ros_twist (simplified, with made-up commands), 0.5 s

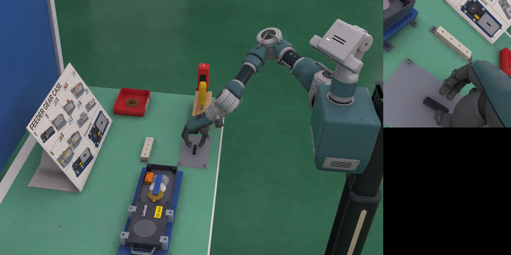R 498 -183 39, 1 0 -100, 100 -1 1, 24, tips 15 27 124, 24 66 125, 6 66 126, -10 40 66, -21 39 60. Base. Camera 400 1291 1236, 6 -79 -60, -99 -10 3

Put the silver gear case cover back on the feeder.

twist: {linear: {x: 0.001, y: 0.002, z: -0.041}, angular: {x: 0.00, y: 0.00, z: 0.00}}
gripper: {position: 0.024}
thumb: {thumb_x: 0.000, thumb_y: 0.000, thumb_z: 0.000}
index: {index_x: 0.000, index_y: 0.000, index_z: 0.000}
middle: {middle_x: 0.000, middle_y: 0.000, middle_z: 0.000}
ring: {ring_x: 0.000, ring_y: 0.000, ring_z: 0.000}
little: {little_x: 0.000, little_y: 0.000, little_z: 0.000}
cmd_vel: {linear: {x: 0.000, y: 0.000}, angular: {z: 0.000}}
